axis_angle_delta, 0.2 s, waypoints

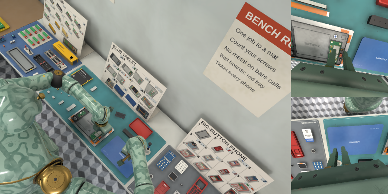R 404 -324 86, 0 0 -100, -16 99 0, 13. L 409 -90 49, 1 0 -100, -1 -100 0, 22. Base. Camera 57 -499 1282, 48 27 -84, 68 -72 15

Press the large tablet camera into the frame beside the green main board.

right position: 0.0 0.0 0.0; rotation: 0.24 -0.36 -0.90 0.6
left position: 0.1 13.8 0.4; rotation: 0.34 0.78 -0.53 0.9
base: 0.0 0.0 0.0
